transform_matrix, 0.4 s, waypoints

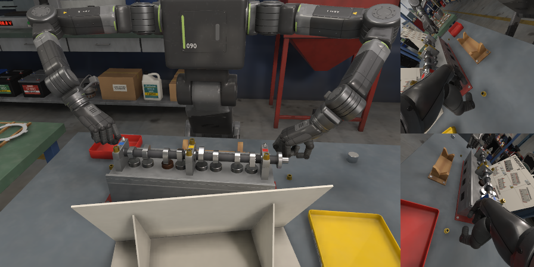R 363 -273 107, 0 0 -100, 31 95 0, 13, tips 18 27 107, 17 66 108, 7 43 73, -10 42 63, -22 40 57. L 352 291 83, 0 0 -100, 12 99 0, 12, tips 17 -28 106, 18 -66 107, 6 -43 73, -10 -41 63, -22 -40 56. Base. Camera 1078 128 582, -86 -13 -50, -13 99 -2
right matrix: -0.952 0.307 0.004 0.363 0.307 0.952 0.000 -0.273 -0.004 0.001 -1.000 0.107; gripper: 0.013; thumb: 0.018 0.027 0.107; index: 0.017 0.066 0.108; middle: 0.007 0.043 0.073; ring: -0.010 0.042 0.063; little: -0.022 0.040 0.057
left matrix: -0.993 0.120 0.001 0.352 0.120 0.993 0.004 0.291 -0.001 0.004 -1.000 0.083; gripper: 0.012; thumb: 0.017 -0.028 0.106; index: 0.018 -0.066 0.107; middle: 0.006 -0.043 0.073; ring: -0.010 -0.041 0.063; little: -0.022 -0.040 0.056
base: 0.000 0.000 0.000

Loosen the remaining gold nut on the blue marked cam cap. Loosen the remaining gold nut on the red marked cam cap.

right matrix: -0.674 0.739 -0.002 0.383 0.739 0.674 0.003 -0.258 0.004 0.001 -1.000 0.148; ring: -0.010 0.040 0.066; little: -0.022 0.039 0.058
left matrix: -0.894 0.447 -0.001 0.373 0.447 0.894 0.003 0.274 0.002 0.002 -1.000 0.140; middle: 0.006 -0.044 0.074; ring: -0.010 -0.040 0.066; little: -0.022 -0.039 0.060
